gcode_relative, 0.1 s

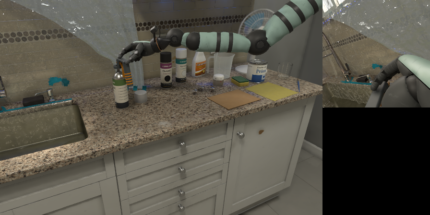R -70 810 1160, -55 65 -52, 72 69 11, 60, tips 15 8 124, 22 68 124, 5 97 125, -12 43 56, -28 40 51. Base. Camera -1006 471 1405, 88 17 -44, 18 -98 -3

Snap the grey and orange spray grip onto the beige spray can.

G91 G1 X0.0 Y0.0 Z0.0 A0.0 B0.0 C0.0 S45.2
M100 (thumb) -1.0 -4.8 2.0
M100 (index) 1.0 2.8 1.0
M100 (middle) 0.0 2.1 1.0
